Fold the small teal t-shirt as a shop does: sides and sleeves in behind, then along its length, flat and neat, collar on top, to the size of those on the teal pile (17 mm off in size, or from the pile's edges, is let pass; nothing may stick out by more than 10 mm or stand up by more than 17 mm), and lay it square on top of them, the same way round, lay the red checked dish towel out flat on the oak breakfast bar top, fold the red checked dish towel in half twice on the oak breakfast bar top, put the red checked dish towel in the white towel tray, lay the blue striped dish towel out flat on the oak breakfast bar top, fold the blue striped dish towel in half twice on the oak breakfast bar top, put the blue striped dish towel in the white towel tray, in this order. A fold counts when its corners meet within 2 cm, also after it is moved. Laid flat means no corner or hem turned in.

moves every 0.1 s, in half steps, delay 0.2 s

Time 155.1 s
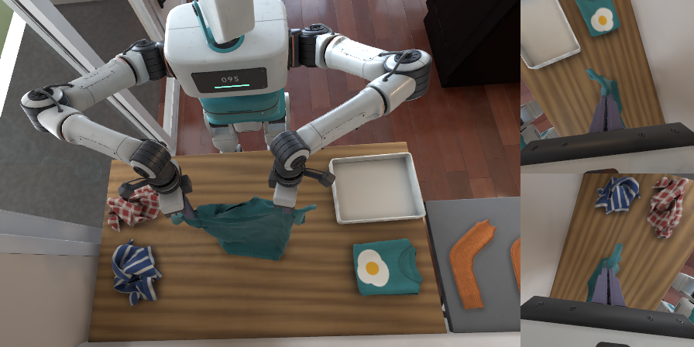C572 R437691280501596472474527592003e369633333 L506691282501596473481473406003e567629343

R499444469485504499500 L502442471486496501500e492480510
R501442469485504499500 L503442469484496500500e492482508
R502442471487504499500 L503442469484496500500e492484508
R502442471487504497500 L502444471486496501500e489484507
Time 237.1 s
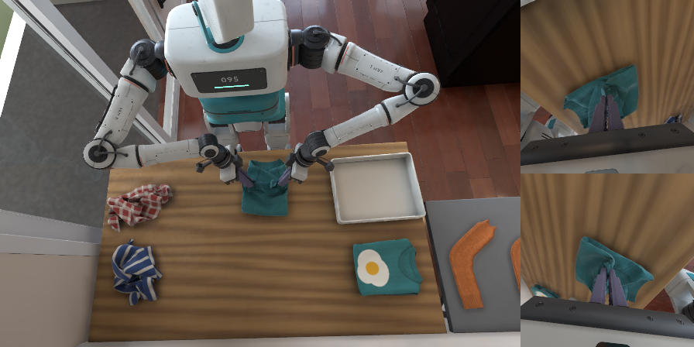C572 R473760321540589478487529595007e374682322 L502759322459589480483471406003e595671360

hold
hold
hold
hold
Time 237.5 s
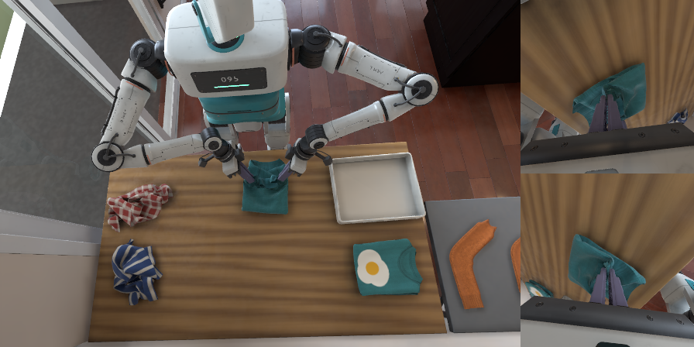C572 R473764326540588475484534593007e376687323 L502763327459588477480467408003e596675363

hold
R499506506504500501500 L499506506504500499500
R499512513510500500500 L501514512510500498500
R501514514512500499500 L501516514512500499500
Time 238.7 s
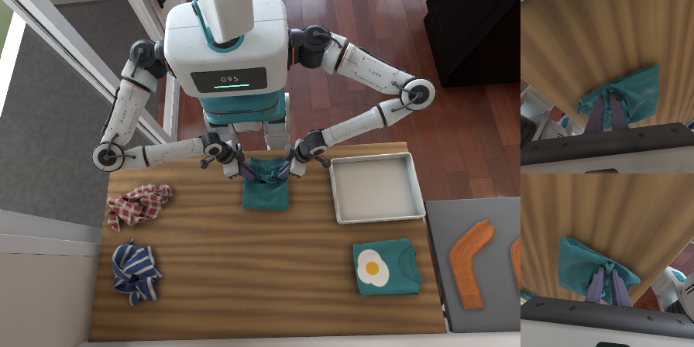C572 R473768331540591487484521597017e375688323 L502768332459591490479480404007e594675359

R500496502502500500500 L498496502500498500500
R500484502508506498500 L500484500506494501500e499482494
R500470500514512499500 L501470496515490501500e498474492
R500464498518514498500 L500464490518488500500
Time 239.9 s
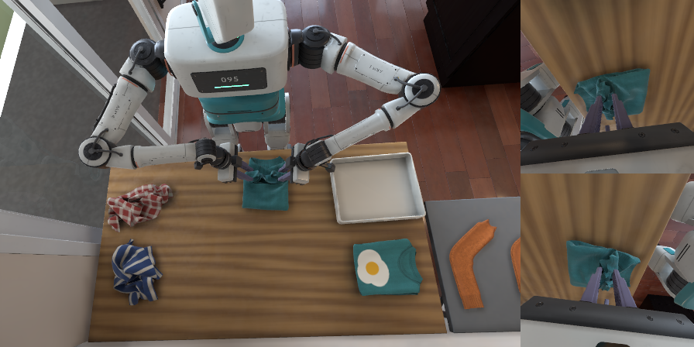C572 R473756328541591499501500600026e372680323 L502756327459591503493500400023e593668356

R503506485504502501500 L495506485503498497500
R502512471509504502485 L490510472507500496487
R500514465509502502500 L486514464510500498500
R502514465509502502496 L486514464507500496483
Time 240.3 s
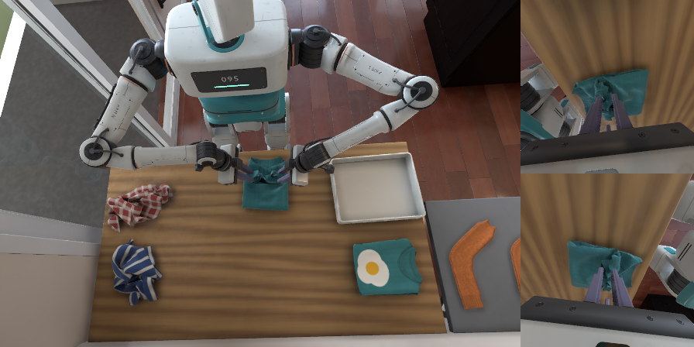C572 R473757325540592502503497600011e373680323 L500757324461592505494503400023e590668352

R502514465509504502500 L488514466507498496500
R503516467509504502500 L489516468507498496500
R502522479 L493522479
R501530494 L499530494502500500500
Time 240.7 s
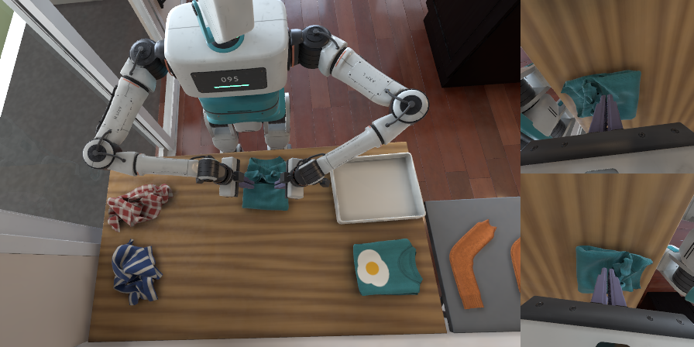C572 R473760318539592507505491599004e374681322 L498760317463592511495509401003e585669345

R500534502 L500534502
R500532500 L500534500
R500534500 L500534500e492510493
R498532500500500500514 L500530500498500500515
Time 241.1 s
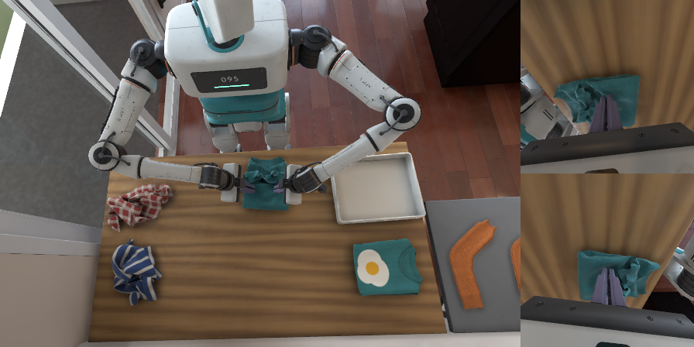C572 R474768317539592508505489599004e376685322 L497768316463592512495511401003e581674341

R499518506496500501500 L501518506494500501500
R501506514492500502529 L501506514492500500530
R500504518494500501500e500496498 L502504518494500499500
R500504516496500501525e498496498 L502506516496500501517
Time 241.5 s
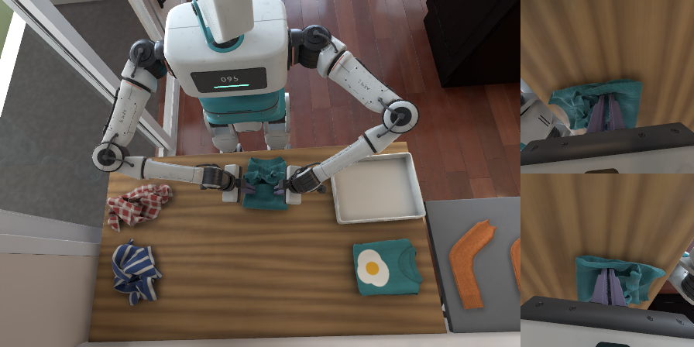C572 R474771318538592505505492600023e377687323 L497771317463592509494507400030e581674342

R499504515 L502506518
R499504515498500500515 L502504518500500498515
R498504519 L502504520500500498500
R498504517500502500514 L502504518500500500515
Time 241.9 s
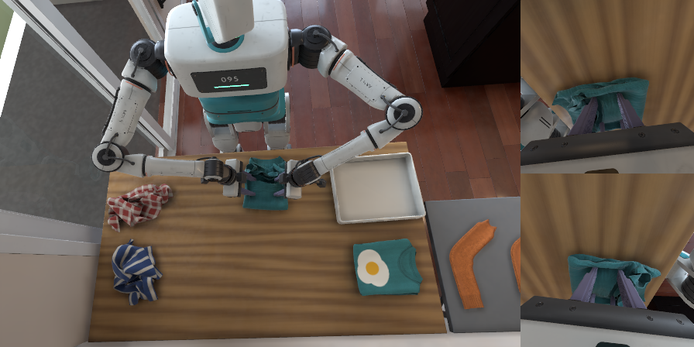C572 R474771321538592503505495600058e377687322 L497771320462592507494505400057e583674344

R500504518 L502506520
R498504517500500502515 L502504518500500500515
R498504519 L503504522
R500502516500500502514 L502504518502500500514
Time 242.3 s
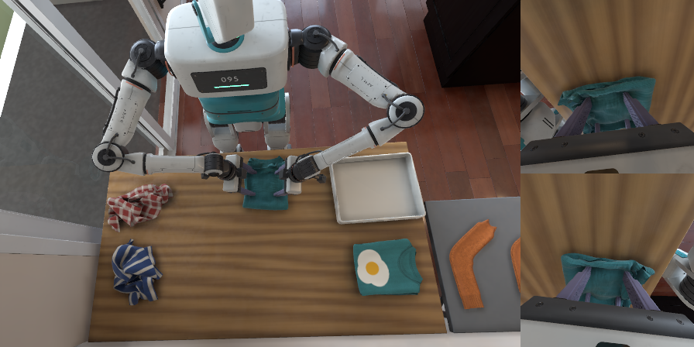C572 R474771325539592502505496600091e376688323 L498771325462592506494504400091e585674346

R500502520 L500504520
R500504516502500500515 L502504518502500500515
R500504518502500500500 L502504520
R499498515 L502500516
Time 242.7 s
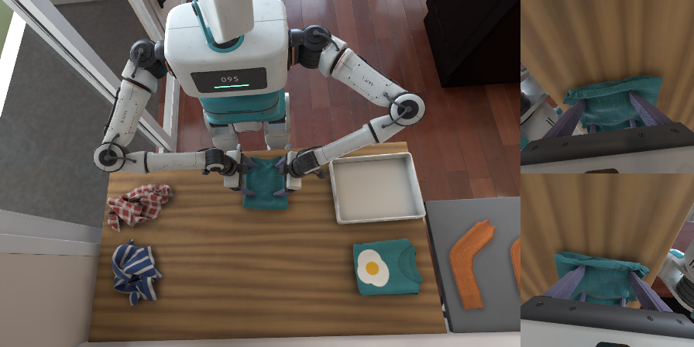C572 R475771328538592501505496600115e377688323 L498771328462592505494503400115e586674347

R499478513 L501480514e503486503
R499456506 L501456506e505472505
R500446502 L500444502
R500448500 L500448502
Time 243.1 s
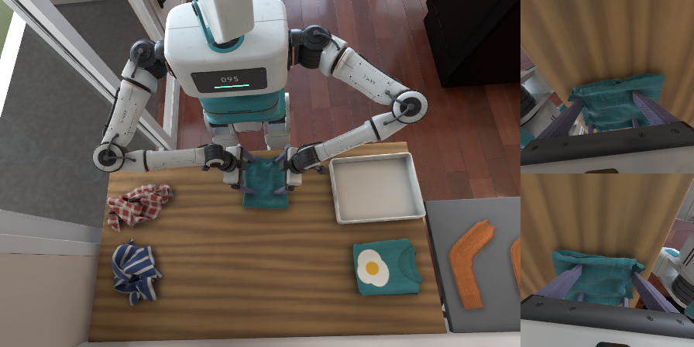C572 R474766331538592502506496600120e376686323 L498766330462593506494504400120e587671348

R500468500 L500468500
R500490500
hold
hold
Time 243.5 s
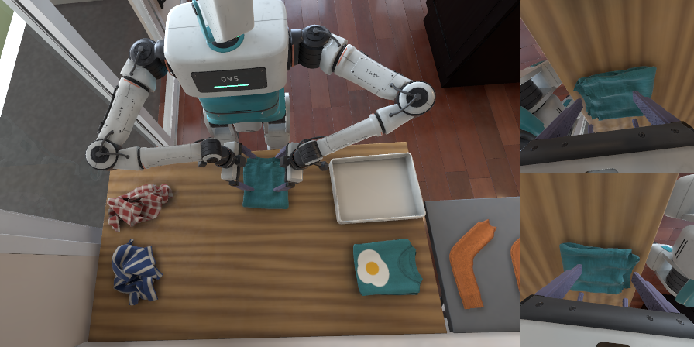C572 R474759331538592502506496600120e375683322 L498759330463593506494504400120e589668350

hold
R494508483498498500479 L508508482498498498479
R486516464496496501460 L516516464494496499460
R485518458496496501460e488492503 L519518459494496501460
R485518462494496499471 L518518463496496501471
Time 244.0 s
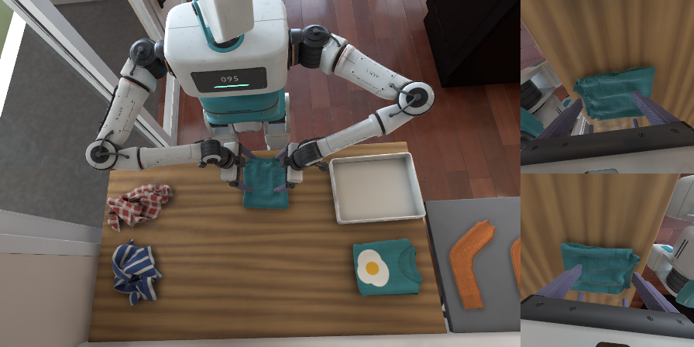C572 R474760330538592501505496600120e375682322 L499760329463593505495504400120e589668350

R493522477 L511522477
R498526492 L504524491
R500526500 L502526498
R500526500 L500526502e494508493
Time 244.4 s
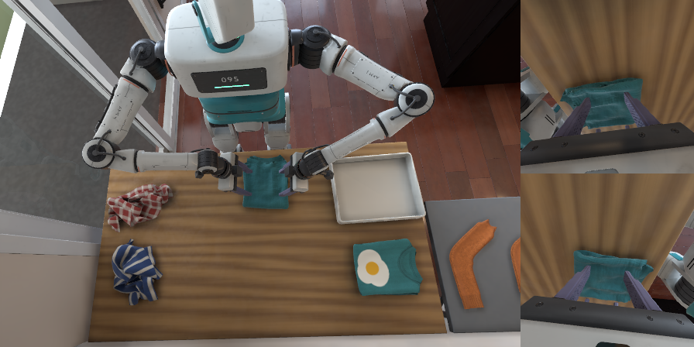C572 R471764322538592499502500600079e373682323 L502764321462593502497501400080e589670351

R500526500 L498526502e492504490
R500524502 L500524502
R500514508 L500516508500498500500
R498506517500498500500 L500506518
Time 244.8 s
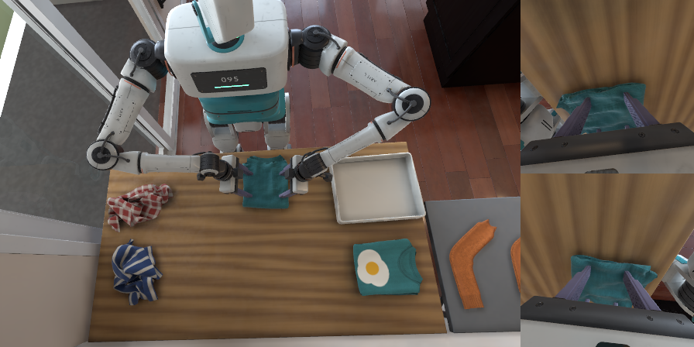C572 R471770322538592499502500600078e373686324 L502770321462593502497500400078e588672349

R497502525 L500502529500498500500
R497502531502498502500 L500502535
R498502535 L499502539500498500500
R498502537500498500500 L499502539500496500500
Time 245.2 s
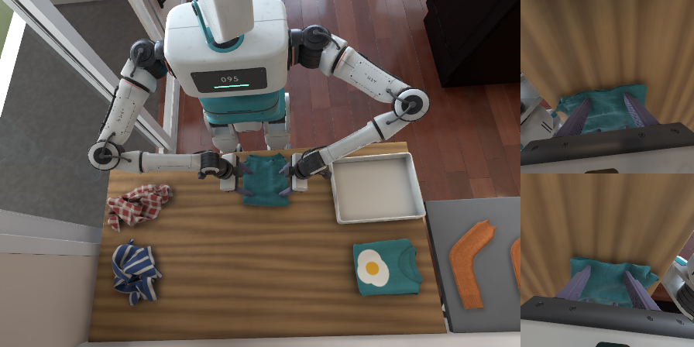C572 R471771326538592500501500600078e373688324 L502771325462593500499500400078e589673351

R499502539500496500500 L499502541502496500500
R499502539 L497502544
R499502539 L499502541502498500500
R498502537502496500500e502502500 L499502541
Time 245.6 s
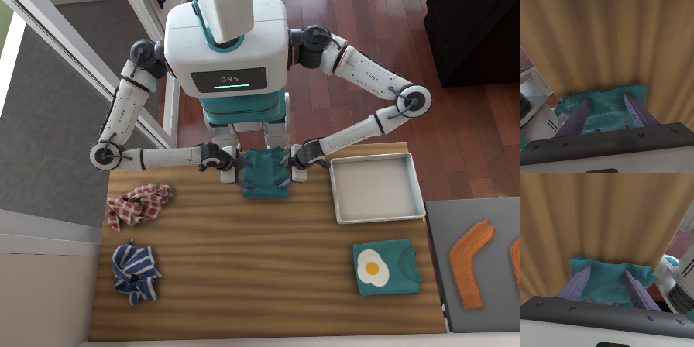C572 R471771334538592500499500600078e373690325 L502771334462593499501500400078e591675355

R498502535 L500502539502496500500
R497502531 L500502535
R498502527500498502500 L498502529
R499500523 L499498523500498500500
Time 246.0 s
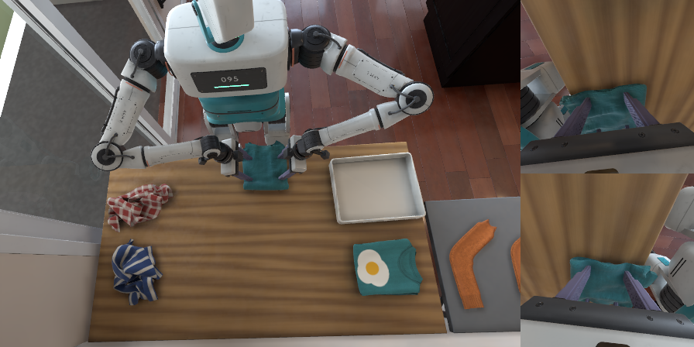C572 R471771340539592501497500600078e373690325 L502771341462593499503500400078e593676357

R499484515 L501484514e501492506
R499466504 L499466506
R500456500 L500456500
R500454500 L500454500
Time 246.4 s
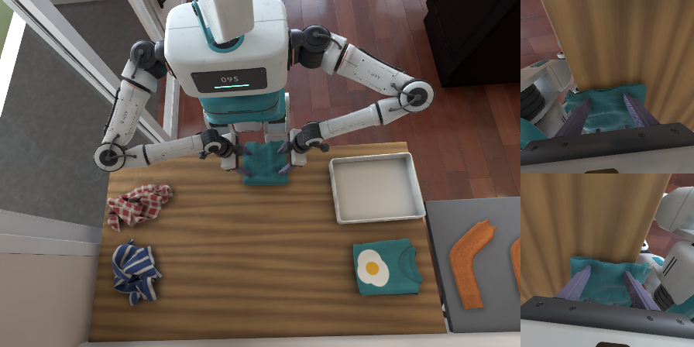C572 R470769345538593501496500600078e374690325 L502769346462593498504500400078e595675360

R500454500 L500456500
R500458500 L499462496502502500500
R500476500 L499476496
hold
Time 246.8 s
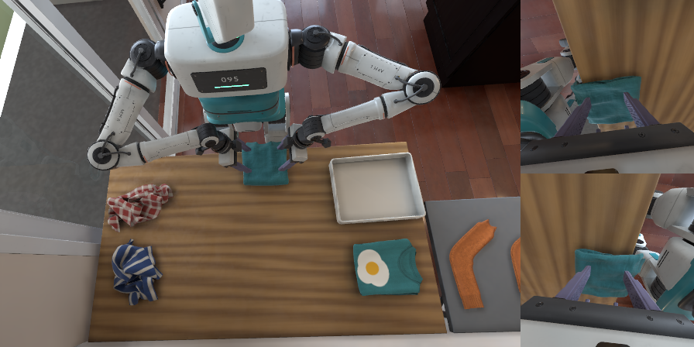C572 R470760345538593501496500600078e373686324 L502760346462593498504500400078e596672362

hold
R500500500
hold
hold
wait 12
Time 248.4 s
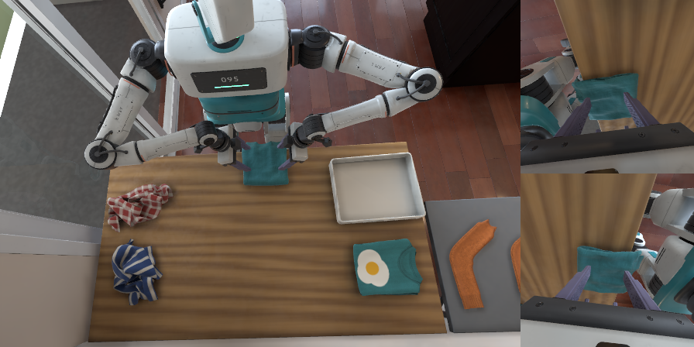C572 R470757345538593502496500600078e373684323 L502757345462593499503501400078e596670362

B499500497
B498500491
B497500482
B495500473
B492500464
B491500455
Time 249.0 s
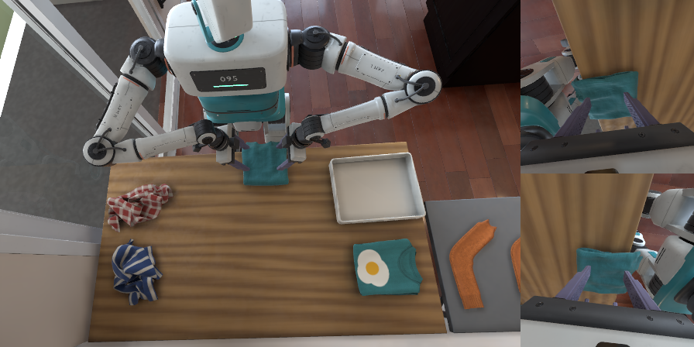C572 R468757346538593500500500600078e369684330 L499757345462593501499501400078e594670357

L498500500 B490501448
B488501442
L500500498 B487501436
R498500502 B486501431
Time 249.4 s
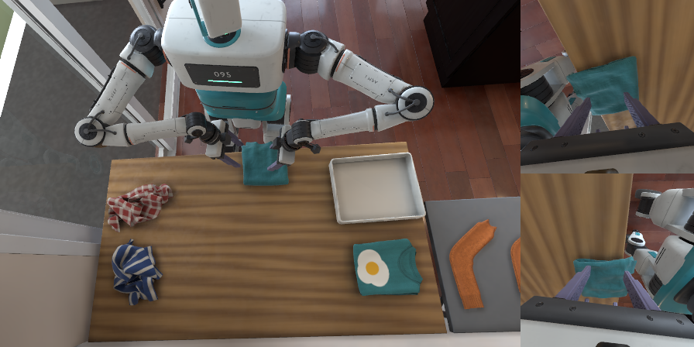C572 R459757350537593495515500599078e358684350 L490757345463593506485501401078e584670342

R498500500 B485501427
B485501424
B484501422
B484501421
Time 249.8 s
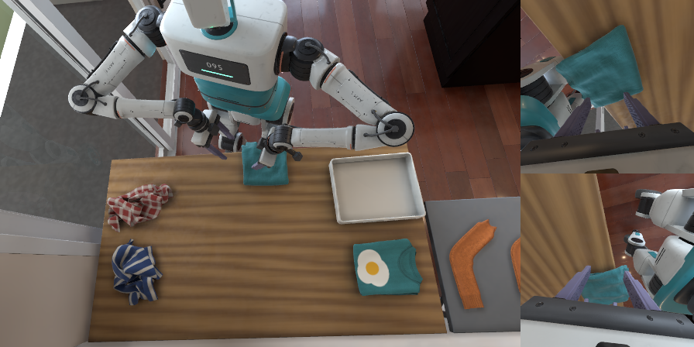C572 R449757358536593488533500594078e350684374 L478757347465593513466501406078e572670328

B484501421
B485501422
B485501425
B485501428
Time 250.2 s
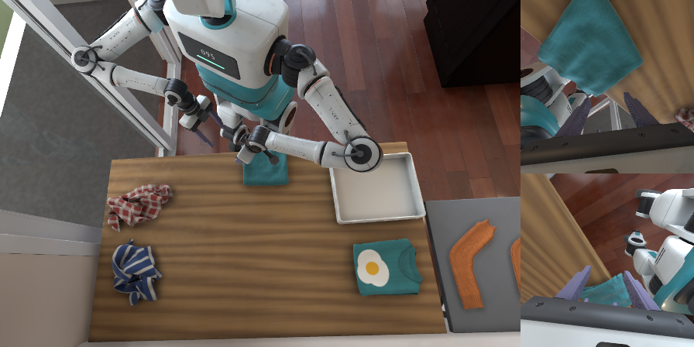C572 R438757371532593479555500583078e346684410 L464757353469593521444501417078e550670312

B486501432
B488501437
B489501444
B490500451
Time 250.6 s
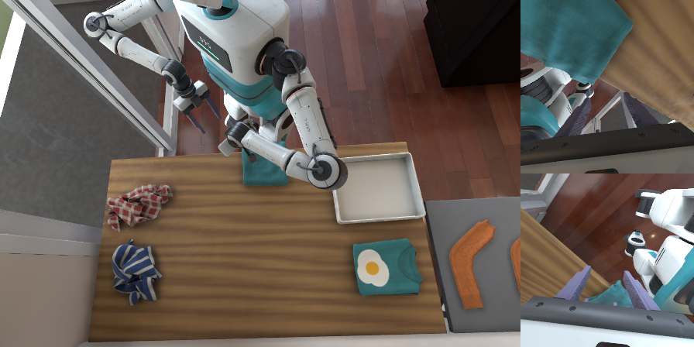C572 R431757385526593473573500569078e351684443 L452757361475593528427501432078e527670302

B491500458
B493500466
B495500475
R502500498 B497500484
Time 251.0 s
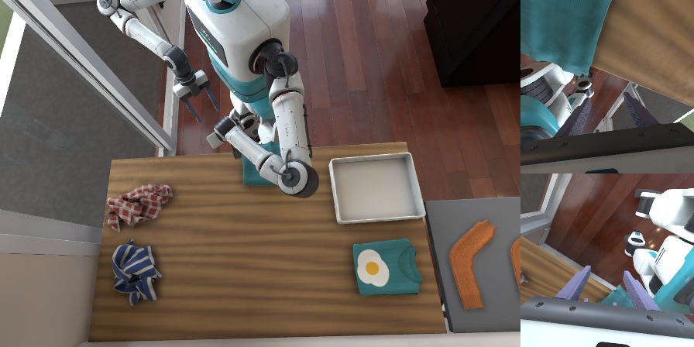C572 R428757395522593469582500557078e358684466 L445757369479593531417501444078e510670298

L502500500 B498500493
B494500499
B484500501
B470500500
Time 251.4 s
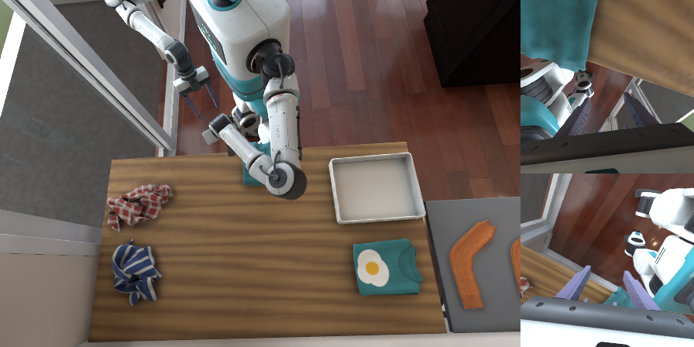C572 R428757398520593468585500552078e362684473 L443757371481593532414501448078e504670297

B457500500
B448500500
B442500500
B440500500
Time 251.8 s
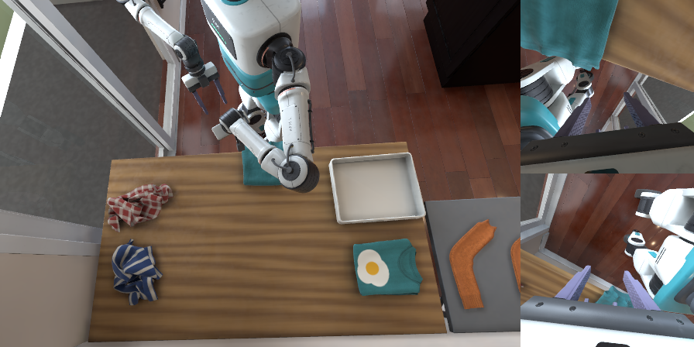C572 R441757406520593468585500552078e377684482 L456757379481593533414501448078e520670307

B441500500
B445500500
B453500500
B464500500
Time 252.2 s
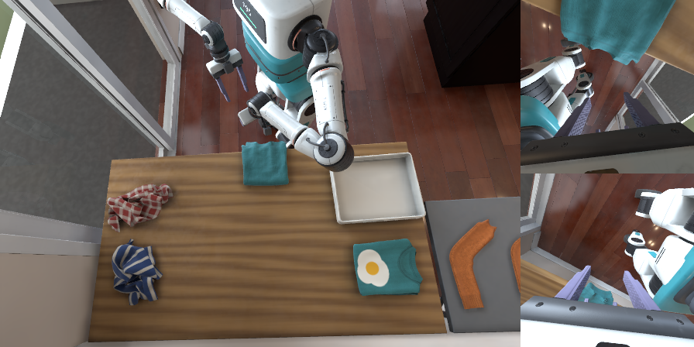C572 R463757420520593468585500552078e399684496 L479757393481593532414500448078e543670320

B476500500
B489500500
B497500504
B497500514
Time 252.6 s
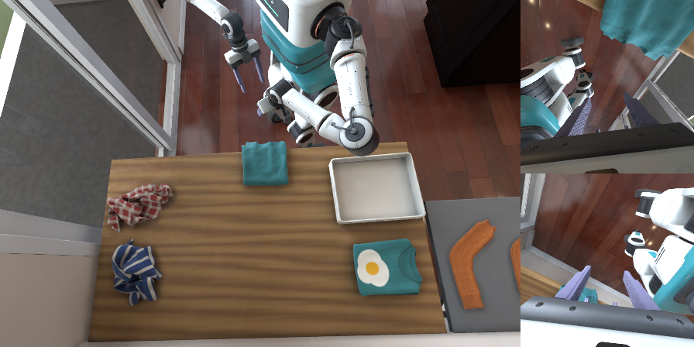C572 R475757427520593468585500552078e409684501 L491757400481593532414500448078e552670326

B493500526
B488500538
L502500500500498500500 B484500548
R502500500500498500500 B481499556
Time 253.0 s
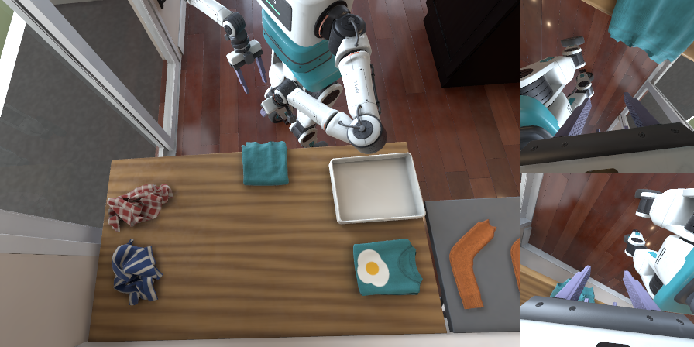C572 R479757426522593469582500557078e409684494 L497757400479593531417501444078e565670330

R502500500e499492496 L502500500 B479499563
B477499569
B476498573
B476498576
